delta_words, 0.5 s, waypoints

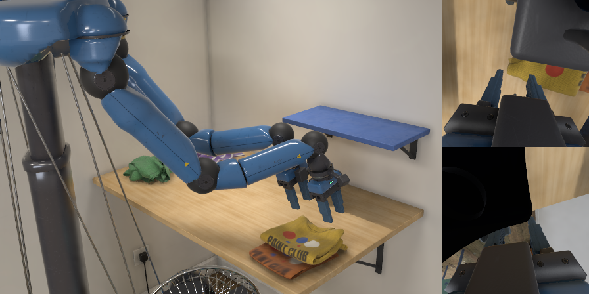R 300 693 1304, 27 96 0, 73 -21 65, 45. L 219 695 1396, 27 96 0, -73 21 -65, 45. Base. Camera 815, -1 34 94, 100 4 0

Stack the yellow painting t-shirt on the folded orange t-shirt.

R left 57 down 6 near 55 tipaway 5 ccw 1 tipleft 1 close 6 L left 56 down 5 near 54 tipaway 4 ccw 1 tipleft 1 close 6 B500500500
